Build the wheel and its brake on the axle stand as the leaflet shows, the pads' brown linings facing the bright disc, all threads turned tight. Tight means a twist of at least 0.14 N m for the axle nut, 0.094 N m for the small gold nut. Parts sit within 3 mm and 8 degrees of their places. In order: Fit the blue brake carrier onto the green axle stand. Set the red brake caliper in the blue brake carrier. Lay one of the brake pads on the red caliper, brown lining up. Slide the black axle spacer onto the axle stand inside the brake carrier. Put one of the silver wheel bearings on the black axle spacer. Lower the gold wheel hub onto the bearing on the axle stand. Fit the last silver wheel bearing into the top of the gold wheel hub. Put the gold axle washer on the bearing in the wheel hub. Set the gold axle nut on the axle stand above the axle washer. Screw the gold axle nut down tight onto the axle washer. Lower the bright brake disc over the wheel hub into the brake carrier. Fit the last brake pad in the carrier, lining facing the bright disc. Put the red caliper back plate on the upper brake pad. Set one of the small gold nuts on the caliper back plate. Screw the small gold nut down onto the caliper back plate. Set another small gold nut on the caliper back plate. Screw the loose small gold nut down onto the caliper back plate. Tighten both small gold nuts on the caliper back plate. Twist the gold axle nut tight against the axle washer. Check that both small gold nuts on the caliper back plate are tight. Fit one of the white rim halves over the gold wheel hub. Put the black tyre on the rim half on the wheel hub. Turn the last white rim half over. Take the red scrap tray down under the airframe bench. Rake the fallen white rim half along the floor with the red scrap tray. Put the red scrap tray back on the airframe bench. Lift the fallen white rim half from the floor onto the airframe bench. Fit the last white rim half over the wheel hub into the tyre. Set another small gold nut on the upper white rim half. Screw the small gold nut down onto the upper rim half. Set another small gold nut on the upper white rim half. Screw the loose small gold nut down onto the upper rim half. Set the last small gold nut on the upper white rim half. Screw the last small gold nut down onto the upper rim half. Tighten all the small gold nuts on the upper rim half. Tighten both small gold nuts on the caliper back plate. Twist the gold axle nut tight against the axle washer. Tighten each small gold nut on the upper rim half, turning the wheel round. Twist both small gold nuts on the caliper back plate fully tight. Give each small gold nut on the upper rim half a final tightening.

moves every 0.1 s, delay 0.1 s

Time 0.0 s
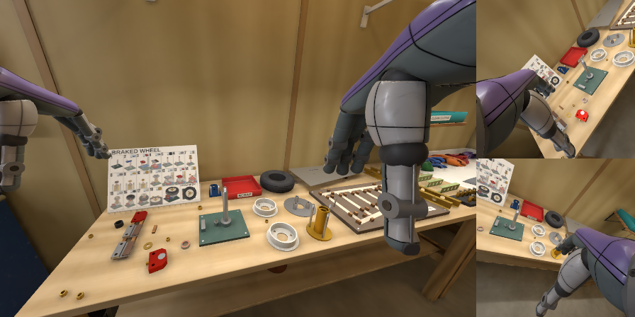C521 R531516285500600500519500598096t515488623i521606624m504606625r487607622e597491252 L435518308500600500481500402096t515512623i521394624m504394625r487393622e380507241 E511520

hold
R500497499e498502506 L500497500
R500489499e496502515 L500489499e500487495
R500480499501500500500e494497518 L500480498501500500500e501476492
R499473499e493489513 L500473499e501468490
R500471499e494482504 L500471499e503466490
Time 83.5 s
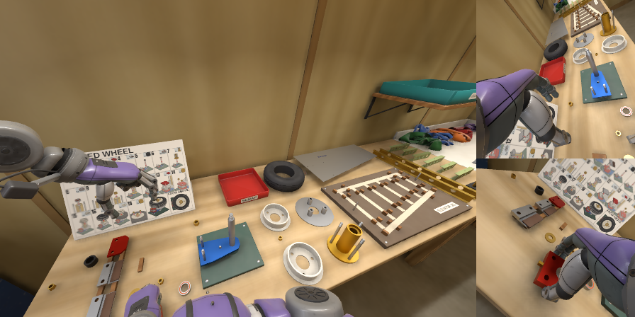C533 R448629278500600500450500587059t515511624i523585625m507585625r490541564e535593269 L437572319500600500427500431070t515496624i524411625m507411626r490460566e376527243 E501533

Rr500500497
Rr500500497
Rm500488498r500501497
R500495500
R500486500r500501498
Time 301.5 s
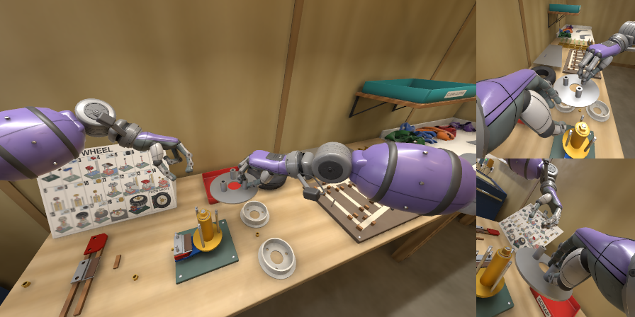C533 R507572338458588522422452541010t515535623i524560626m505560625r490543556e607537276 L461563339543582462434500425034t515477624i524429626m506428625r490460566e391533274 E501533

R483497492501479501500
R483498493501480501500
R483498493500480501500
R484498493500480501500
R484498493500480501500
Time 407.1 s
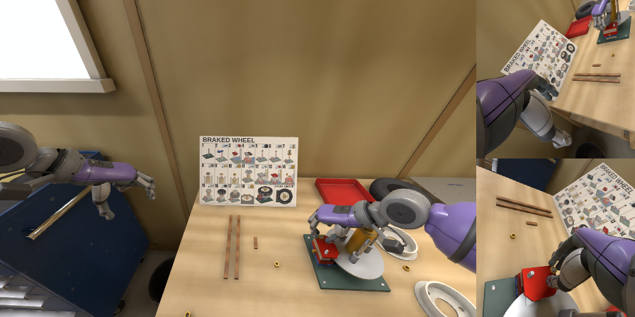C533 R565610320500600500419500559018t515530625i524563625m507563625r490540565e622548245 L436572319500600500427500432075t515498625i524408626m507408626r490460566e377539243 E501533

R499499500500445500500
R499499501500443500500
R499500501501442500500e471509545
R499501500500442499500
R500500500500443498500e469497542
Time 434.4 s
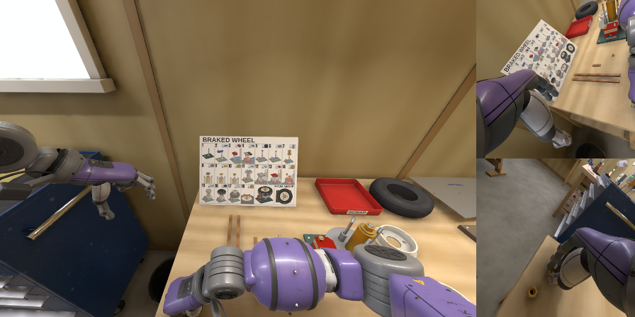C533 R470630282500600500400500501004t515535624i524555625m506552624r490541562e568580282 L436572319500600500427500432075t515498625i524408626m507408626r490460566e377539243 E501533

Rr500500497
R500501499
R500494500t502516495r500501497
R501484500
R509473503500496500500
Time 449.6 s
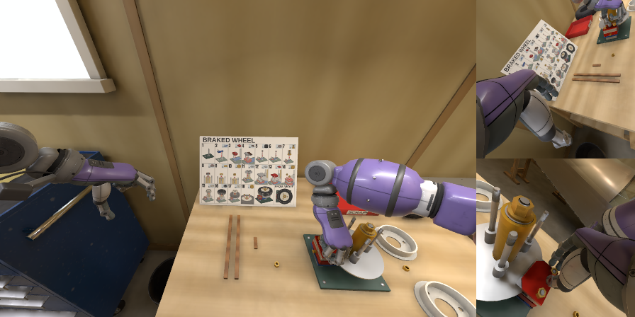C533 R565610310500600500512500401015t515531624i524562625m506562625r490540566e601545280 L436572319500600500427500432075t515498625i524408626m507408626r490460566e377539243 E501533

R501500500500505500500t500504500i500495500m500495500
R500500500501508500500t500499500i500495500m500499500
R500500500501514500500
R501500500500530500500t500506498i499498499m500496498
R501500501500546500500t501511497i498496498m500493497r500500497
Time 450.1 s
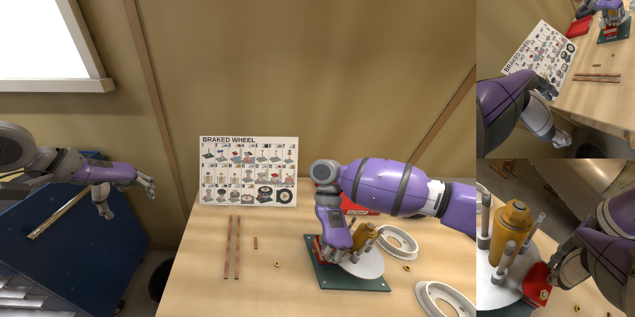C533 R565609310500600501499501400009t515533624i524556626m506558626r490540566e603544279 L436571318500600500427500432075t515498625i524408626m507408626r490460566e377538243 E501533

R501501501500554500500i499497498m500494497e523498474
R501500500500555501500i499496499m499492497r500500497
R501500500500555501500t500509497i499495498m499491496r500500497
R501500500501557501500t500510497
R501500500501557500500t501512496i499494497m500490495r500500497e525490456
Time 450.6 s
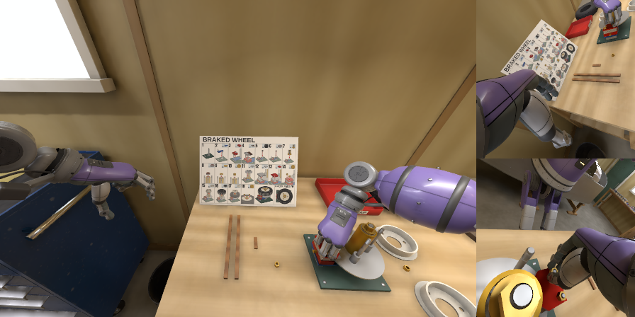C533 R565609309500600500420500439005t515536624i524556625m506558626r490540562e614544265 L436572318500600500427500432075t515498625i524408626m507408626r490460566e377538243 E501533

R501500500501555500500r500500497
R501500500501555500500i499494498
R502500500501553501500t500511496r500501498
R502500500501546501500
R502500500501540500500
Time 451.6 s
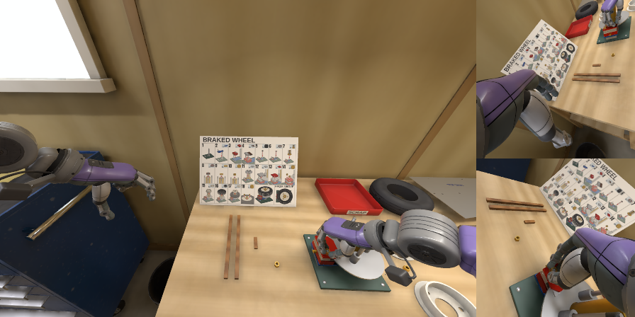C533 R565610309500600499448500585003t516538623i525556625m505556625r490542557e626538237 L436572319500600500427500432075t515498625i524408626m507408626r490460566e377539243 E501533

R501499501501514500500
hold
Rt500510497m500493497
R501500501500500500500m500494497
R501500501500499500500t500505499i499497499m500497499
R501500501500498500500t500500499i500501500m500501500
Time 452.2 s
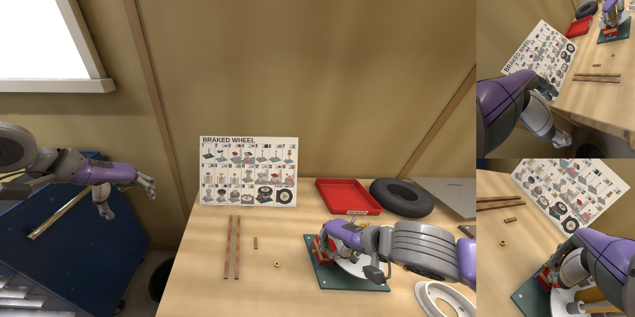C533 R565610309500600500470500595003t515537624i525556625m505555625r490543556e626539237 L436572319500600500427500432075t515498625i524408626m507408626r490460566e377539243 E501533

R501500501500495500500t500499500
R501500501500491500500t500499500i500502500m500502500
R501500500500483499500t500499500i500502500m500503500
R500501500499473499500t500497500i500503500m500504500
R500501500499467500500
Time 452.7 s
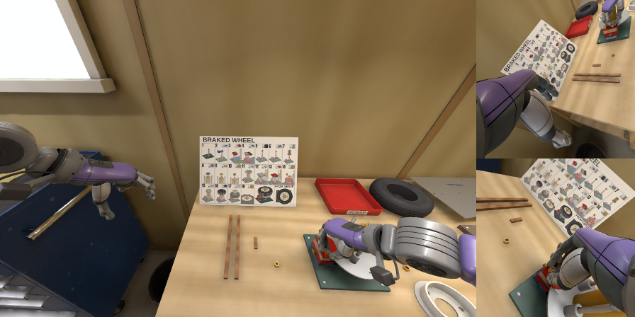C533 R565610309500600500457500590009t516535624i525559626m505557625r490543556e626538237 L436572319500600500427500432075t515498625i524408626m507408626r490460566e377539243 E501533

R500500501500464501500t500499500
R501499501500463500500i500502500m500502500r500499502
R500499501500462500500
R499500500500459500500r500499502e494504523
R499500500500451500500
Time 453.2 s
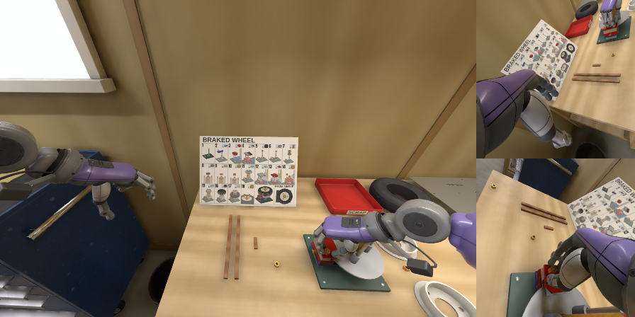C533 R565610310501600500412501548014t516533624i525563626m505561625r490542557e625539241 L436572319500600500427500432075t515498625i524408626m507408626r490460566e377539243 E501533

R499499501500445500500t500499500i499500500r500499502
R499500501500442501500m501501500r500499505
R499500500499442500500t499498500r500499506e476509545
R500500500499443499500r500499505
R500500500500442499500
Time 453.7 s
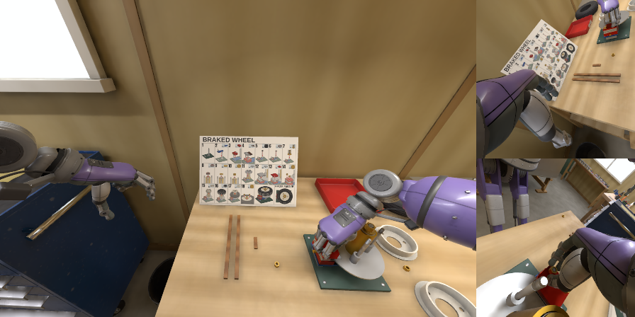C533 R565610310499600501410500457016t515532624i524563625m506562625r490541563e617544260 L436572319500600500427500432075t515498625i524408626m507408626r490460566e377539243 E501533

R499501500500443499500r500500502e472502537
R499501501500442499500
R500501501500443498500t500500501
R500501500500452499500
R500500500500474499500
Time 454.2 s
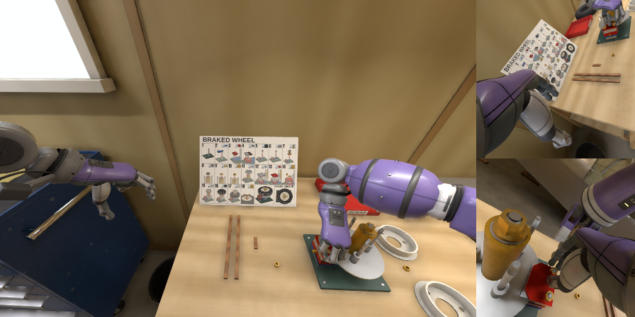C533 R565610310499600500490500401017t515531624i524563625m506563625r490540566e604545278 L436572319500600500427500432075t515498625i524408626m507408626r490460566e377539243 E501533

hold
hold
hold
R499500500501501500500t500506500i500495500m500496501
R499500500501503500500
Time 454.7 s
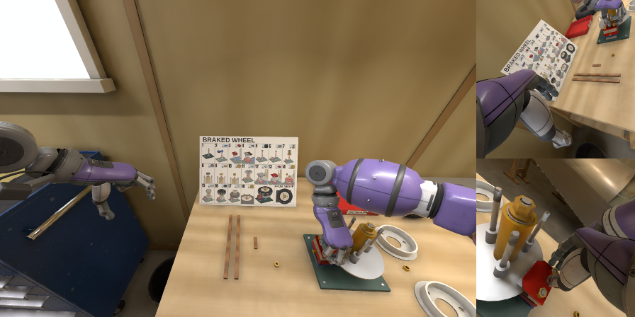C533 R565610310500600500512500401017t515531625i524563625m506563625r490540566e601545280 L436572319500600500427500432075t515498625i524408626m507408626r490460566e377539243 E501533

R500500500500504500500t500507500i500494500m500495500e501497500
R501500500500505500500t500506499i499494499m500499499
R501500500500508500500t500501499i499494499
R501501500500514500500i499494499m500500499
R501500500500530500500t502508498i499498499m500495499
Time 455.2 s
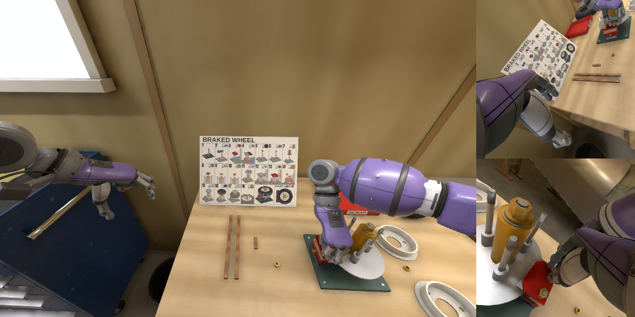C533 R565610310500600501504501400007t514536625i524556626m506560626r490540566e602544279 L436572319500600500427500432075t515498625i524408626m507408626r490460566e377539243 E501533

R500500500500546500500t502513497i499497499m500494498r500500497
R500500500500554500500t502514496i499497498m500493497e523499474
R501500499500556501500t502512496i499495498r500500497
R501500499500556501500m499493497r500500497
R500500499500556501500t502512496i498494498r500500497e527493459
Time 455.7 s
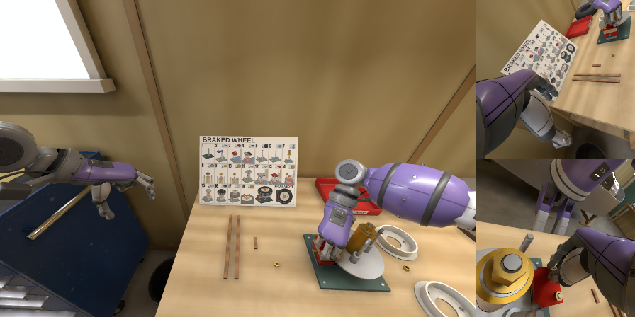C533 R565610310501600500433501425004t515538625i524556625m507559626r490540563e611545269 L436572319500600500427500432075t515498625i524408626m507408626r490460566e377538243 E501533

R500500499500555500500t502513496i498493498m499492497r500500497
R500500500501556500500t502514495i498493497r500500497
R500500500501554500500i498492497
R500500500501551501500t501514495r500501498
R500500501501546501500
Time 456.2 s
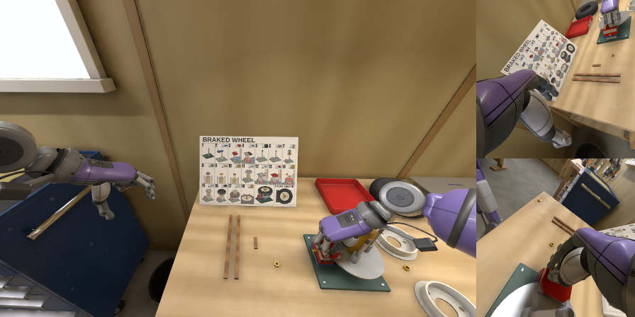C533 R565610309501600500401501515003t515539624i524556625m506559625r490540558e623540248 L436572319500600500427500432075t515498625i524408626m507408626r490460566e377539243 E501533

R500500501500540501500
R500500501500537501500r500501499
R500500501500537500500
R500500501500536500500
R501500501501537500500r499501499
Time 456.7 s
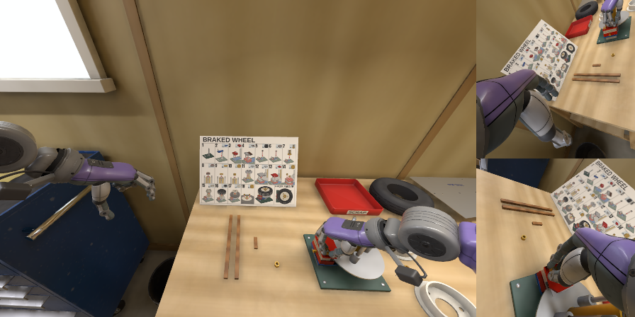C533 R565610309500600500437501577003t515539624i524556626m506558625r490542557e626538237 L436572319500600500427500432075t515498625i524408626m507408626r490460566e377539243 E501533

R501499502501528500500
R501499502501514500500
hold
hold
R502500502t500513495m500494497
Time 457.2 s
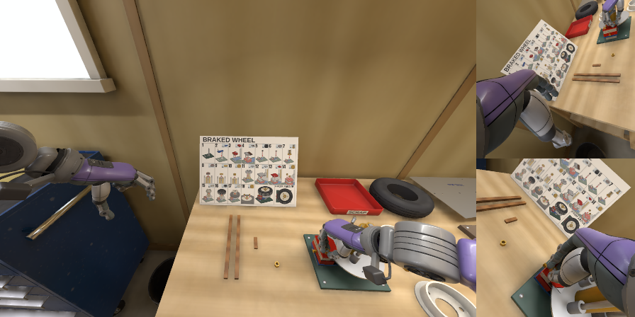C533 R564610309500600500470500595003t515539624i524556626m506558625r489543556e626539237 L436572319500600500427500432075t515498625i524408626m507408626r490460566e377539243 E501533

R502500502500499500500t500506498i499496499m500497499
R502500503500497500500t501500500i500501500m500501500
R503500503500493500500t500499500
R502500502500489499500t500499500i500502500m500502500
R502501501499480499500t499499500i500502500m500503500
R502501501499470500500t499498499i500503499m500504500
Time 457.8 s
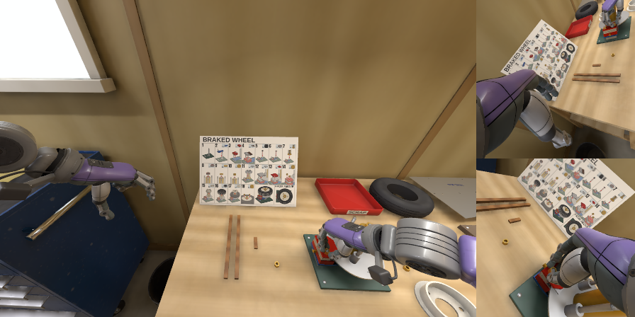C533 R565610309500600501461500592008t515536625i525558626m506559625r489543556e626538237 L436572319500600500427500432075t515498625i524408626m507408626r490460566e377539243 E501533

R502500501500465500500t500495499i499505499m500504500r500498504
R501500501500463500500i499505499m500501500r501497506
R500500501500463500500t500497500i499503500r501498507
R500500501500462501500i499500500r500499506e495503520
R500500501500455501500i500499500m501500500r500500504
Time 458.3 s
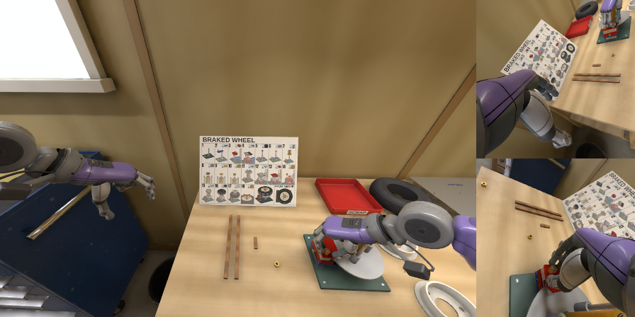C533 R565610309501600500417501555018t515531624i524564625m506563625r490540562e625539240 L436572318500600500427500432075t515498625i524408626m507408626r490460566e377538243 E501533

R500499502500449500500i500498500
R499499501500444500500
R499500501500442500500
R499500501500443500500e475507544
R499500501500443499500
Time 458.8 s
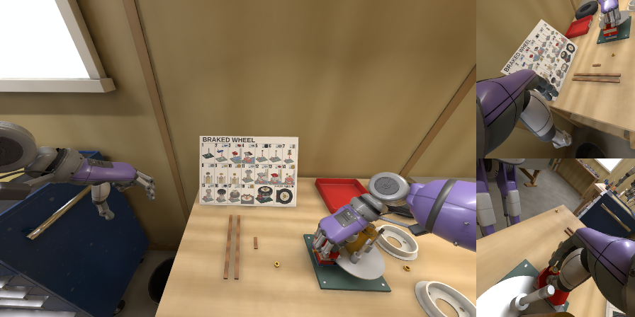C533 R565610310500600500405500468017t515531624i524563625m507563625r490540565e618544258 L436572318500600500427500432075t515498625i524408626m507408626r490460566e377538243 E501533

R500500501500444499500
R500501500500442498500e472502535
R500501500500442498500r500500501
R499500501500444498500
R499500501500461499500e486497515
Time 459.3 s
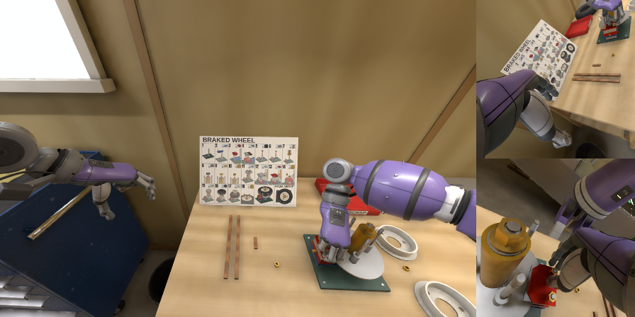C533 R565610310499600500478500402017t515531624i524563625m507563625r490540566e605545276 L436572319500600500427500432075t515498625i524408626m507408626r490460566e377539243 E501533

hold
hold
R501501500
hold
hold
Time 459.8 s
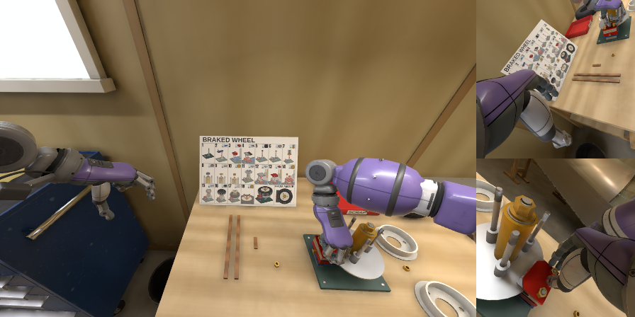C533 R565610310500600500512500401017t515531624i524563625m507563625r490540566e601544280 L436572319500600500427500432075t515498625i524408626m507408626r490460566e377539243 E501533

R500500500500501500500t500504500i500496500m500495500
R500500500500502500500
R500500500500504500500t500504500i500496500m500497500
R500500500500505500500t500504500i500496500m500501499
R501500500500508500500t500504500i500496500
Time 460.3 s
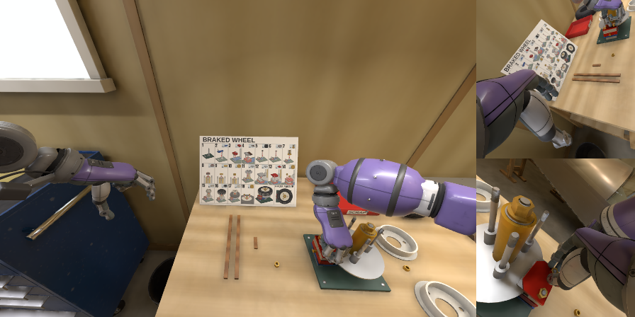C533 R565610310500600500508500400010t515534624i524558625m507560626r490540566e602544280 L436572319500600500427500432075t515498625i524408626m507408626r490460566e377539243 E501533

R501500500500514500500t500499500i500495500
R500500500500530500500t501504498i499499499m499495499r500500499
R500500500501546500500t501510497i499497498m499493498r500500497
R501500500501554500500t501510497i499496498m499493498e524498473
R501500500500555501500t500506498m500495498r500500497
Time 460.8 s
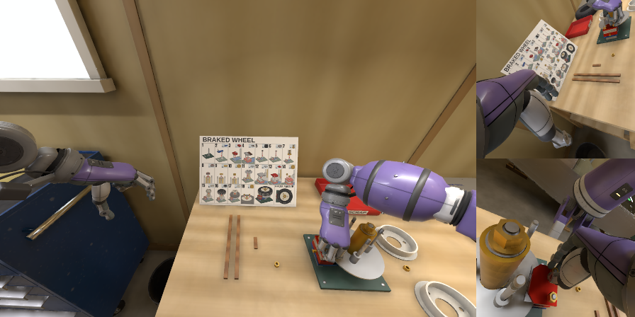C533 R565610310501600501457501410005t515538624i524556625m506560625r490540564e606546275 L436572319500600500427500432075t515498625i524408626m507408626r490460566e377539243 E501533

R500500500500555501500t500507498m500493498r500500497
R500500500500556501500t500508498i499495498m500492497r500500497
R501500500501556500500t500509497i498494498r500500497e525490457
R501500501501555500500t500511496m500491496r500501497
R501500501501554500500r500501497
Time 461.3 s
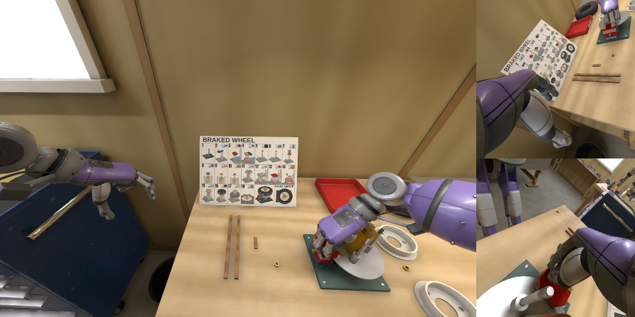C533 R565610310501600500401501486004t515539624i524556625m506560626r490540560e619543256 L436572319500600500427500432075t515498625i524408626m507408626r490460566e377539243 E501533

R502500501501552500500i498493497m499491496
R502500501501546500500r500501498
R502501502501540500500
R502501502501537500500
R502500501501537500500
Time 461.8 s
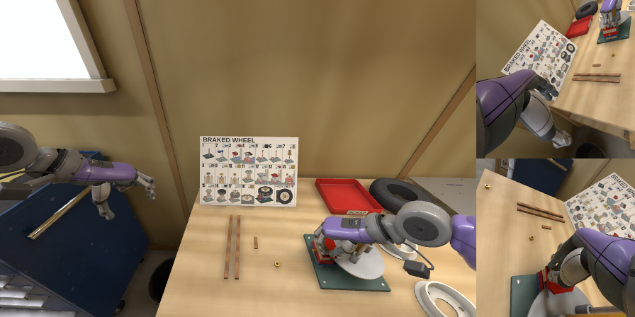C533 R565610309500600499423501564005t516539624i523556625m506560625r490542556e626538240 L436572319500600500427500432075t515498625i524408626m507408626r490460566e377539243 E501533

R502500501501536499500
R502500501501535499500
R503500502501527499500t499510496r500501499
R503500502501514499500
hold
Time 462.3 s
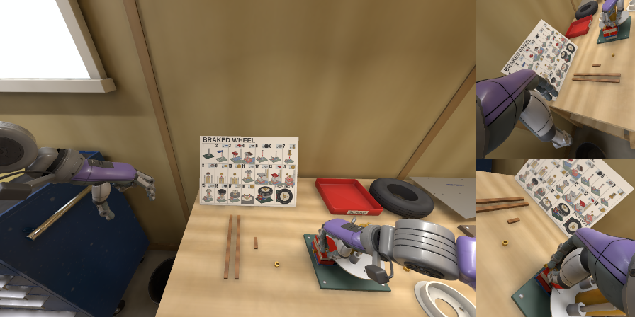C533 R564610309499600499469500595005t516538624i523556625m506559625r490543556e626539237 L436572319500600500427500432075t515498625i524408626m507408626r490460566e377539243 E501533

hold
Rt498510497i499494498
R504500502501498499500t499505498i500497499m500496498
R504500502501497499500t501500500i500501500m500501500
R504500501500494499500t500499500
R503500501500489498500t499499500i499502500m500502500
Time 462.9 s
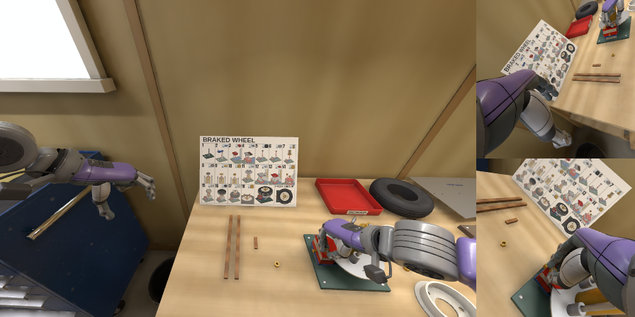C533 R564610309499600500468499595006t516536624i524557625m506559625r490543555e626539237 L436572319500600500427500432075t515498625i524408626m507408626r490460566e377539243 E501533

R502501501500478498500t499498500m500503500
R502501501500469499500i499501499
R502501500500464500500t499498499m500501500
R502501501500463499500i500500499
R501501501500461499500t500499500
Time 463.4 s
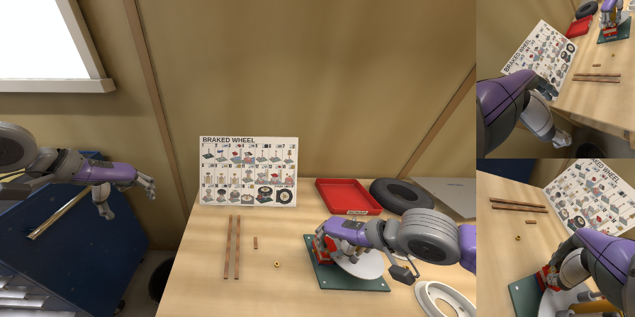C533 R565610309500600500434500576013t516534624i523562625m506563625r490543555e626538237 L436572319500600500427500432075t515498625i524408626m507408626r490460566e377539243 E501533

R500500501500460500500i500497499e495502521
R500500500500455500500
R500499500500449500500i499496499
R499500500500443500500i499495499
R499500501500442500500
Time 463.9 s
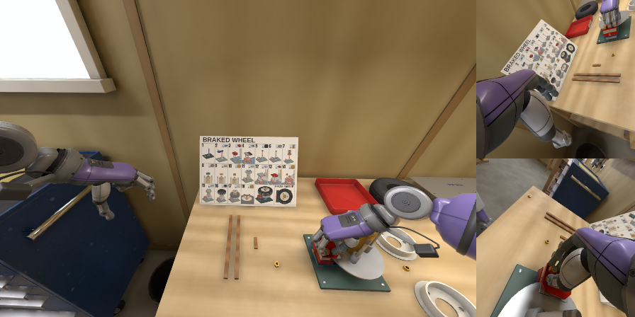C533 R566610310501600500400501509014t516533624i524562625m506562625r490543555e623541249 L436572319500600500427500432075t515498625i524408626m507408626r490460566e377539243 E501533

R500500501500442500500
R500500501500443499500e473506543
R500501501500443499500i500497500
R500500501500443498500i500498500
R500500501500443498500e474499530
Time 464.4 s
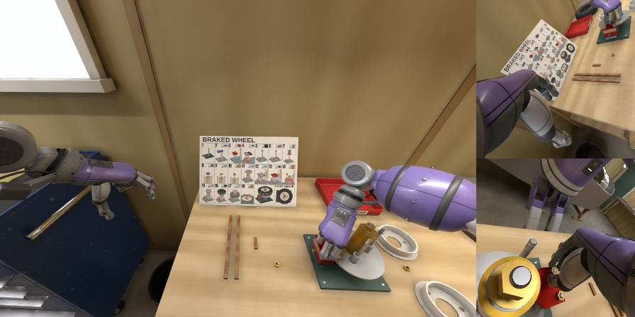C533 R565610310499600501441500419013t516533624i523559625m506562625r490543555e610545270 L436572318500600500427500432075t515498625i524408626m507408626r490460566e377539243 E501533

R499500501500444498500i500499500e477494525
R499500500500462498500i500501500
R500500500500482499500i500502500
R501501500i500503500r500499502
Rt499499500i500503500r500499505
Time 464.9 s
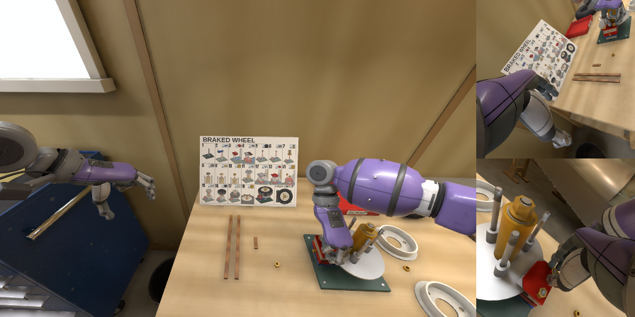C533 R565610310500600500513500401013t516533624i523559625m506562625r490543555e602544280 L436572319500600500427500432075t515498625i524408626m507408626r490460566e377539243 E501533

Rt499500501i501501501m500499500r500497510
R499500500500501500500t499503501i501497501m500495500
R500500500500503500500t500504500r500499505
R500500500500504500500t500506500i500494500m501500500
R500500500500505500500t500506500i500494500
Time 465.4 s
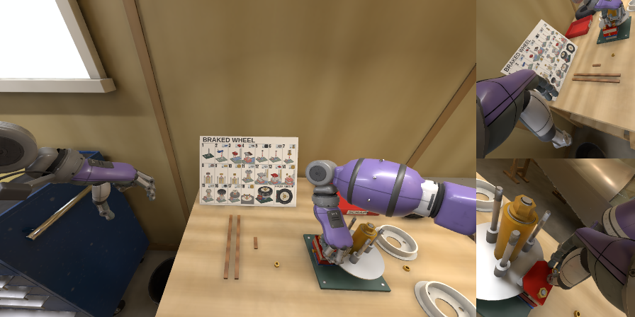C533 R565610310500600500511500401010t515535625i524559626m506560626r490540565e602545280 L436572319500600500427500432075t515498625i524408626m507408626r490460566e377539243 E501533

R500500501500508500500t500500499i500494500
R501500500500512500500t500504498i499498499m499496499e504497497
R501501500500526500500t501509497i498497498m499493498r500500498
R501500500500543500500t501511497m499492497r500500497
R501500500500553500500i499497498r500500497
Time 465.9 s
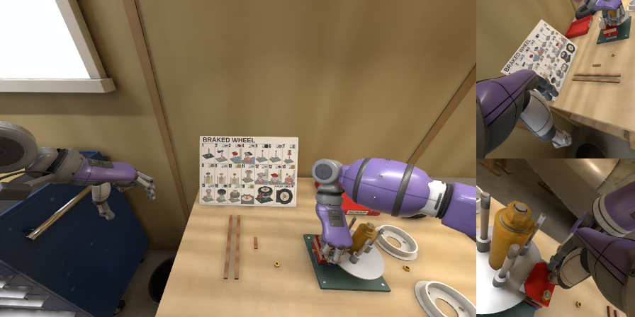C533 R565610310500600500488500401005t515537624i524553625m506561626r490540565e604544278 L436572319500600500427500432075t515498625i524408626m507408626r490460566e377539243 E501533

R501500500500555500500i499496498r500500497e526497469
R500500500501555501500t501510497i499495498m500492497r500500497
R500500500501556501500t501511496i499494498m500491496r500500497
R501500500501556501500t501512496m500490496r500501497
R501500501500555500500r500501497e522489457
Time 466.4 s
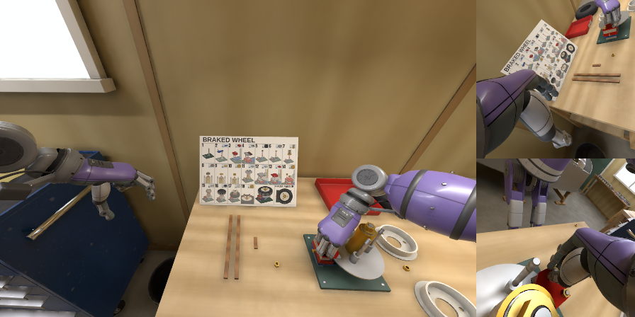C533 R565610310500600500411500454004t515539624i524554625m506561626r490540560e616544262 L436572319500600500427500432075t515498625i524408626m507408626r490460566e377539243 E501533

R501500501501554500500
R501500501501553500500i498493497r500501498
R501500501501548500500
R501500501501541500500
R501500502501536500500i498493498r500501499
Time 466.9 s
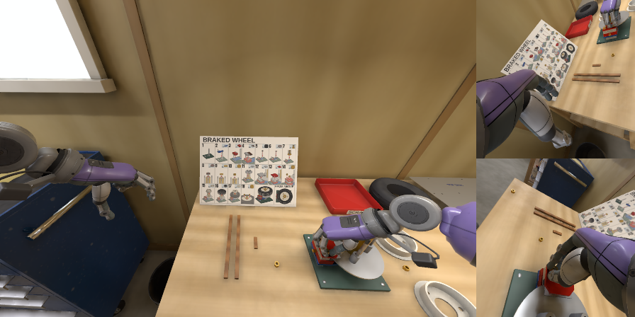C533 R565610309501600499411501545003t515540624i525555625m506560626r490542557e625539242 L436572319500600500427500432075t515498625i524408626m507408626r490460566e377539244 E501533

R501500502501535500500
R502500502501535500500
R502500502501534499500
R502500502501531499500
R502499503502519499500
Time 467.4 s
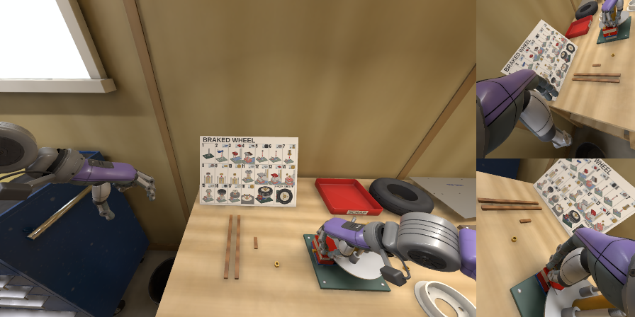C533 R565610309499600499455501589003t516539624i525555626m506559625r490543556e626538237 L436572319500600500427500432075t515498625i524408626m507408626r490460566e377539243 E501533

hold
R503499502501501499500
hold
hold
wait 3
R503500503501498499500t500506498i499497499m500496498
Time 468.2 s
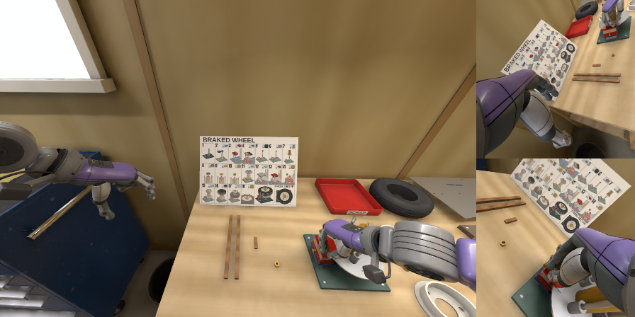C533 R565610309499600500470500596003t516539624i525554626m506559625r490543556e626539237 L436572319500600500427500432075t515498625i524408626m507408626r490460566e377539243 E501533

R503500503501496499500t500499500i500499500m500499500
R503500502500493498500i500501500m500501500
R503500502500489498500t500499500i500502500m500502500
R502501501500479499500t500499500i499502500m500503500
R502501501500470499500t500498500i499502500m500504500
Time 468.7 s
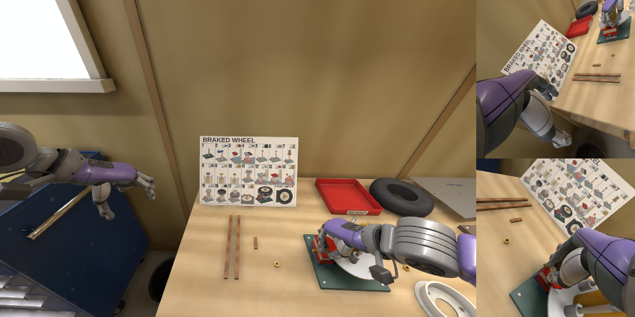C533 R565610309500600500459500591008t516536625i526557626m506560625r490543556e626538237 L436572319500600500427500432075t515498625i524408626m507408626r490460566e377539243 E501533

R502501501500465499500t499495500i500506499m500504500r500499504
R502501501500462499500i499506499m500501500r500498506
R501500501501462500500i499505498r500498507
R500500501501461500500i498503499r500499505
R499500501500455500500i499499500m500499500r500500504
